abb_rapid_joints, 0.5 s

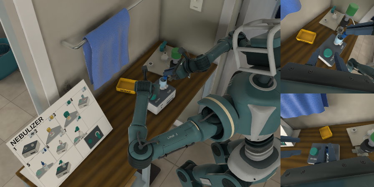R joints 85 9 -84 114 -143 83 75, 447 117 187, 69 39 -61, 49 -87 0, 7. L joints 91 86 -88 129 -84 48 -5, 424 241 173, 49 -52 -70, -73 -68 0, 48. Torso joints 327. Base. Camera -343 854 1196, 55 -40 -74, -58 -81 1
T_ROB_R: MoveAbsJ [85.0,8.9,-83.6,113.7,-142.8,82.6,75.0], vmax, fine, tool0;
T_ROB_R: g_MoveTo 7.5;
T_ROB_L: MoveAbsJ [91.4,86.4,-87.8,129.1,-83.6,47.8,-5.5], vmax, fine, tool0;
T_ROB_L: g_MoveTo 47.6;
Set_torso [327.5];
Set_base [0.0,0.0,0.0];

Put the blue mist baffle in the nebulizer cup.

T_ROB_R: MoveAbsJ [83.8,8.4,-84.7,111.4,-144.6,80.5,74.5], vmax, fine, tool0;
T_ROB_R: g_MoveTo 4.9;
